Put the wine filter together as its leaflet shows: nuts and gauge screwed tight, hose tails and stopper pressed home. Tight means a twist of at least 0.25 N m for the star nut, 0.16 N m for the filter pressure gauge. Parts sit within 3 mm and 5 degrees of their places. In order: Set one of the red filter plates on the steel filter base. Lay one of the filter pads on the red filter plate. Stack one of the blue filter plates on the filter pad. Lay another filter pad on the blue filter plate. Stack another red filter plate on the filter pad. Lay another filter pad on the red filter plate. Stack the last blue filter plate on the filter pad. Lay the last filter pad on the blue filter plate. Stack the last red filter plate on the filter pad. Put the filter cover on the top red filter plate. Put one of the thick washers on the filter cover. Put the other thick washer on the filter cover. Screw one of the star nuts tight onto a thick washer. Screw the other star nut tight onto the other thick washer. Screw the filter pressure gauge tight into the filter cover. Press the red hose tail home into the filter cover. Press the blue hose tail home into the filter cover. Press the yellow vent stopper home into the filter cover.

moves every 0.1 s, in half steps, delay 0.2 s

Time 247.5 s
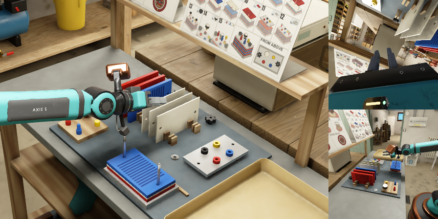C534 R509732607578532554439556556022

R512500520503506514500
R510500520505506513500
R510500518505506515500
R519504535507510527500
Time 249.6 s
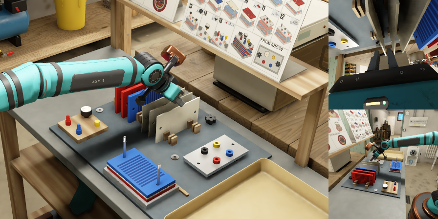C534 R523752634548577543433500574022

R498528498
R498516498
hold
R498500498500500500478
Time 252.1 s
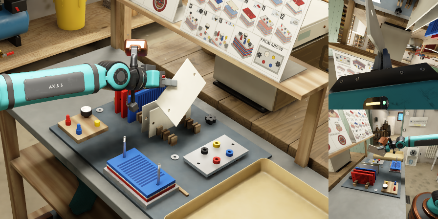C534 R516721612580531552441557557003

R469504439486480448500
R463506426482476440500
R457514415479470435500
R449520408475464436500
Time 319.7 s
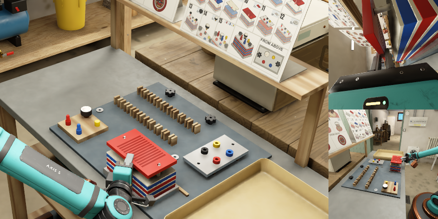C534 R487753561514499599500600501012

hold
R498496500
R498488500
R498484500
R498484498500500500500
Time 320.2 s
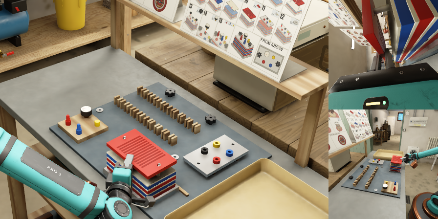C534 R487753561514499599499600501012

hold
hold
hold
hold
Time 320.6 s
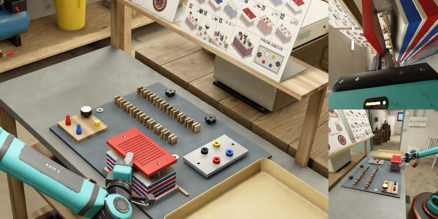C534 R487752561514500599499600500012

R500500500
R500502500
R500510500
R498514500
R498512498
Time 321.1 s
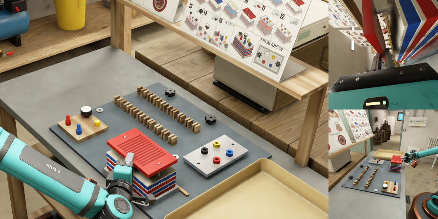C534 R487753561514500599499600500012

R498506498
hold
hold
hold
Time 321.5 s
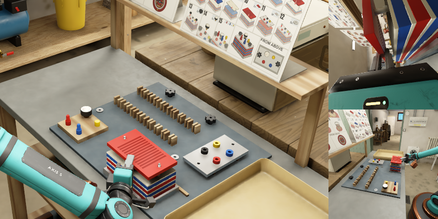C534 R487754561514498599499600503012

R498492500
R498486500
R498482500
R498484498
hold
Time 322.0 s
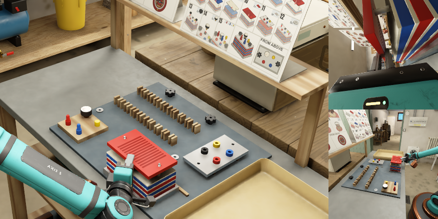C534 R487753561514500599499600500012

hold
hold
R496498501
R496502501500500498500
R496508501
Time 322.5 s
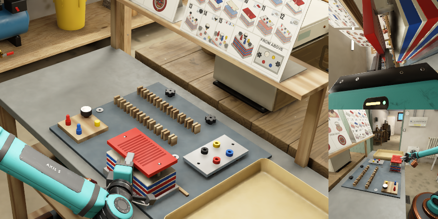C534 R487752561514500599499600500012

R498514500
R498512500
hold
hold
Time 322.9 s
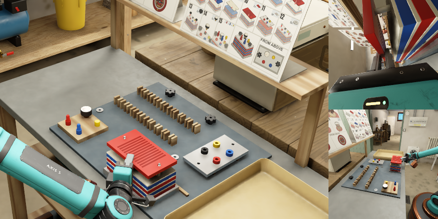C534 R487754561514500599499600500012

hold
R498498500500500500510
R498498500500500500506
hold
hold
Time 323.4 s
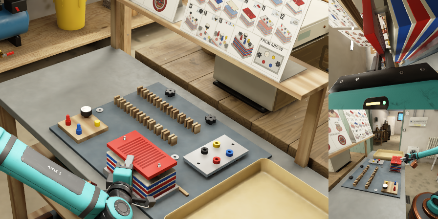C534 R487755562514500599499600500020

R495494497
R485498489
R473500479
R459504467
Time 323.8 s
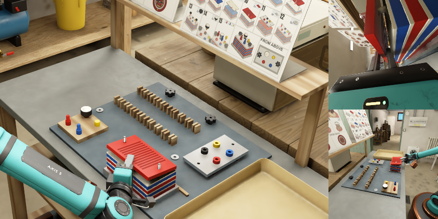C534 R487755561514501599499600499018

R453504460
R455490460499506494500
R462466463497512486500
R473436467495528476500
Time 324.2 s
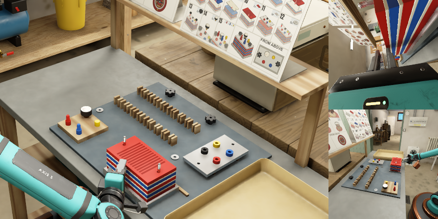C534 R479755554516500599501600500018

R488412472492546469540
R516406487491564467540
R543410502495574473540
R567430517501572485540
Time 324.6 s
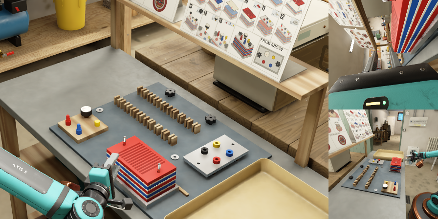C534 R478743550536500593515599494054

R581450527504566497538
R586466534505560507500
R592480541505556517500
R595490546505554527500
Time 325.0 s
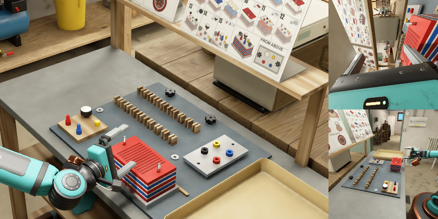C534 R490733555569497572517598488110

R602502551504552538500
R608514560500552551500
R615526567496550564500
R617536575494552573500
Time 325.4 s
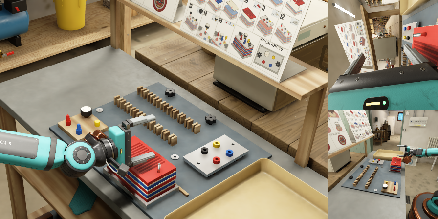C534 R508732563587510548495599488110

R615544577491550579500
R607548575490546582500
R596552573490538584500
R585554569492532581500
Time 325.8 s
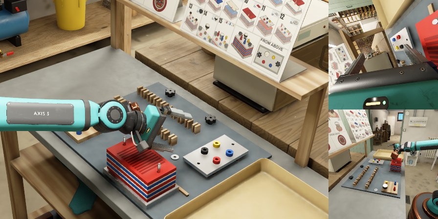C534 R528739575584550520450586492110

R578556566494526581500
R574558563495522578500
R569564560497518576500
R565568558499514576500
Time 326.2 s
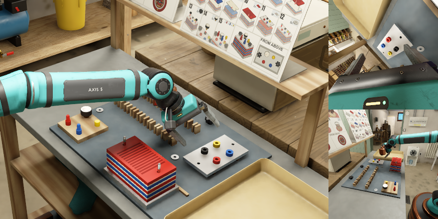C534 R542749587553584505415553500110

R556578554500510571500
R548586547499506566500
R531578533500502549500
R516558517498500531500
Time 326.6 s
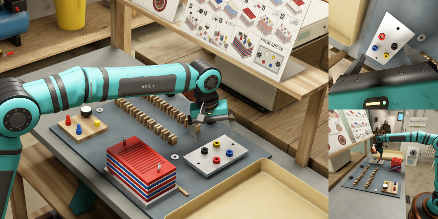C534 R552762597514599501401514506110

R504532507499500515500
R498514502
hold
R498502500
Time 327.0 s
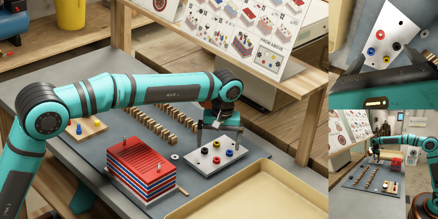C534 R555770599500600500400500507110

hold
hold
hold
R496506501
R496514501500502500500
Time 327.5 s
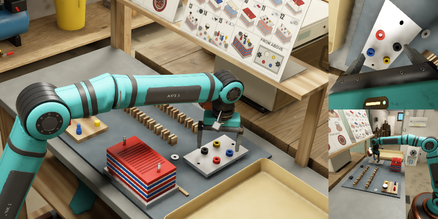C534 R555771599500600500400500507110

R496520501
R498520500
R498516500
hold
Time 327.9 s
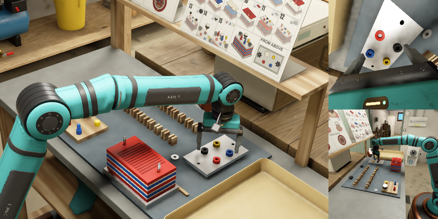C534 R555773599500600500400500507110

hold
R496498501500500500460
R496498501500500500460
R498498500500500500460
